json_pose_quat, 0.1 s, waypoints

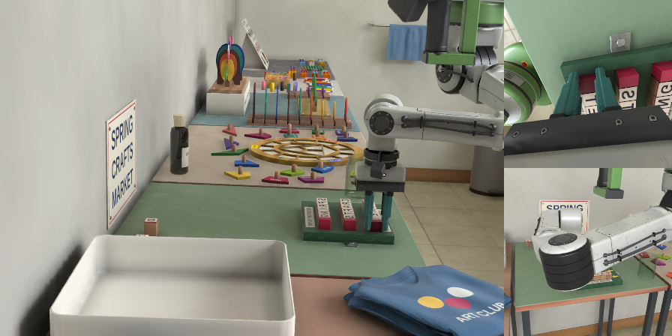R 545 264 38, 0 0 -100, 100 -2 0, 24. Base. Camera 769 1767 508, 2 -97 -24, -100 -3 3
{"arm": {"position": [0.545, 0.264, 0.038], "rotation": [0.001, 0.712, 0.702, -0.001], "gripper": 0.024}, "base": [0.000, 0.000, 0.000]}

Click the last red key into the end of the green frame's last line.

{"arm": {"position": [0.545, 0.264, 0.039], "gripper": 0.000}}
